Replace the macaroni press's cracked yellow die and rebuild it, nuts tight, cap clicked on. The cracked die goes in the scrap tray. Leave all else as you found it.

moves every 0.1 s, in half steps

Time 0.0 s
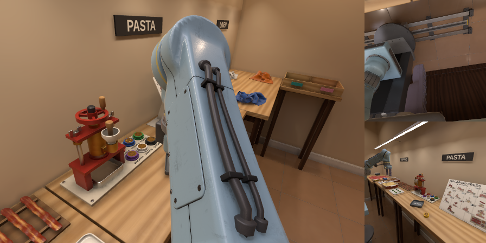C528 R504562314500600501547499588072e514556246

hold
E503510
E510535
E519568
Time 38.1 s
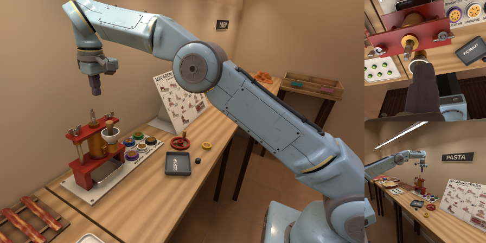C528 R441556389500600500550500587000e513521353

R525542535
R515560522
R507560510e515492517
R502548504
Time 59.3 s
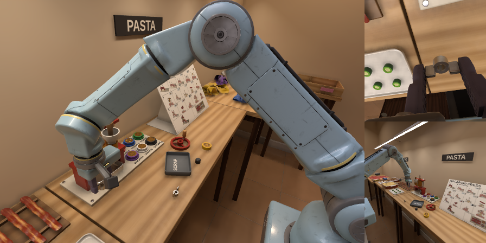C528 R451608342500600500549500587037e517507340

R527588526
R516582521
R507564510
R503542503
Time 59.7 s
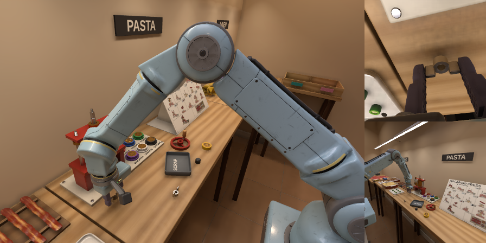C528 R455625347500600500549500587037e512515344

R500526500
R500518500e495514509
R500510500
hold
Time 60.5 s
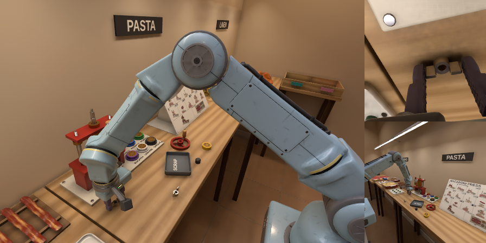C528 R455629346500600500549500587045e511518345

R498498496
R499482499
R500462500
R500438500502500504500
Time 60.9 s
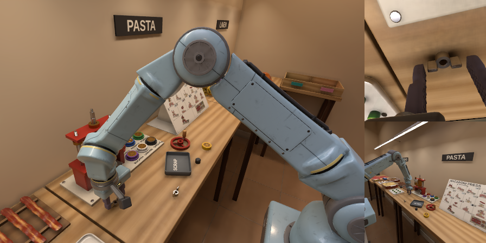C528 R455626346500600500549500587046e512515344

R499420501504500510500
R497408503506502511500
R497402503507502510476
R497400506509502511500
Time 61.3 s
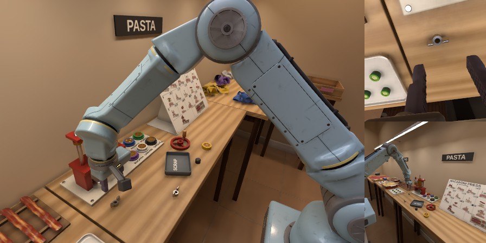C528 R454606346492600504550500587045e521503340

R495402509507502513500
R492404514507502513500
R491402519507502513500
R489402526507504513500
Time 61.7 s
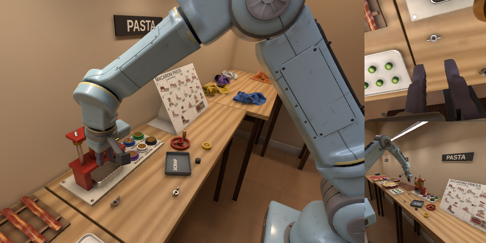C528 R453585349483598510551500586022e531492336

R485406533506504511500
R480416544506502508500
R477424556503500506500
R472440570
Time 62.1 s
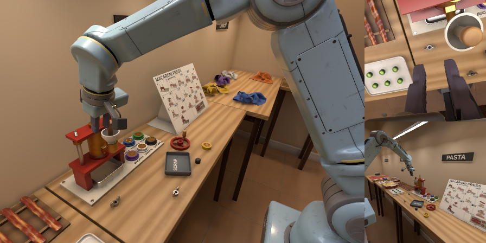C528 R449565358477596515553500585022e537489336

R469462579
R471486571
R477500556
R487504531
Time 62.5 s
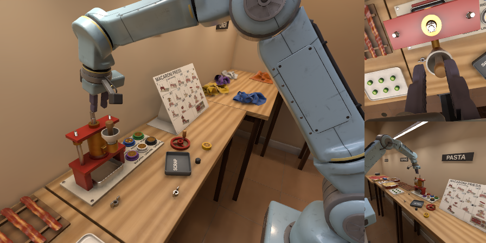C528 R443561373477596514553500585022e532494343

hold
hold
hold
R500500500
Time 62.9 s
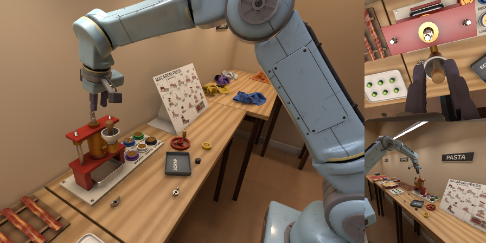C528 R443561375477596515553500585022e532495344

hold
R493502504
R478504512500496500500e483520517
R466510518500494500500
R467516521500494500500
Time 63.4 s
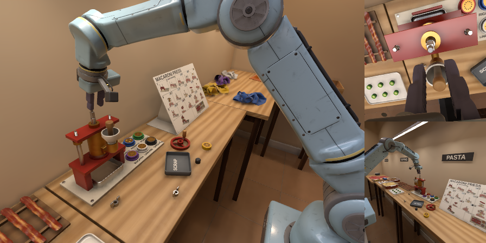C528 R439562377476596514551500586022e528499347

R473524513
R486534506
R496536502
R501528499
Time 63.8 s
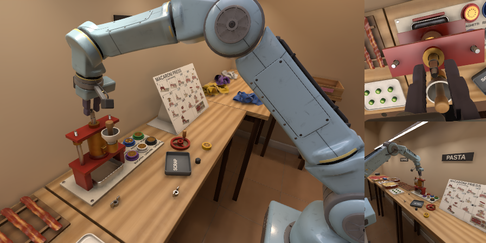C528 R435568379476596514549500587022e524503349

R503516503
R504506507
R504502507
hold
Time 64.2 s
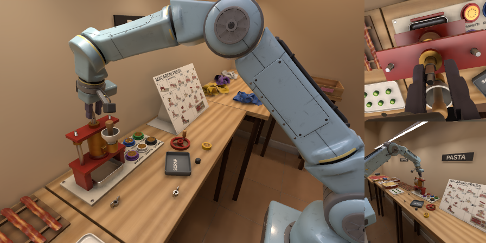C528 R436571380476596514549500587022e525504349

hold
R500500500500498500478
hold
hold
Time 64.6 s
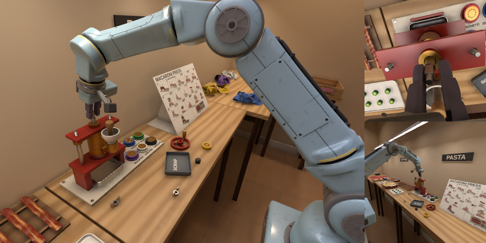C528 R436571380476596514549500587010e525503349

hold
hold
hold
hold
hold
